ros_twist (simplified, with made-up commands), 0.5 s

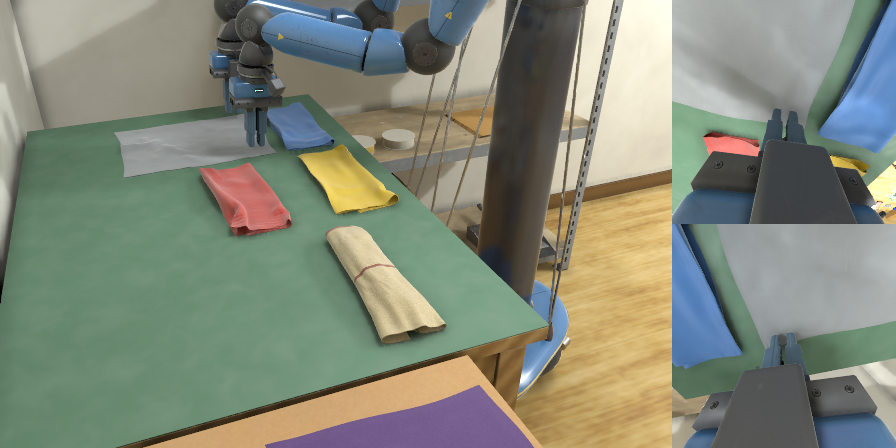R 497 -263 828, 9 0 -100, 100 0 9, 10. L 499 -54 828, 8 0 -100, -100 0 -8, 10. Base. Camera 763 1102 1312, -30 -81 -50, -93 36 -2

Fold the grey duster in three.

right_twist: {linear: {x: 0.082, y: 0.028, z: 0.004}, angular: {x: 0.00, y: 0.11, z: 0.00}}
right_gripper: {position: 0.036}
left_twist: {linear: {x: 0.079, y: -0.009, z: 0.004}, angular: {x: 0.00, y: 0.11, z: 0.00}}
left_gripper: {position: 0.036}
cmd_vel: {linear: {x: 0.000, y: 0.000}, angular: {z: 0.000}}
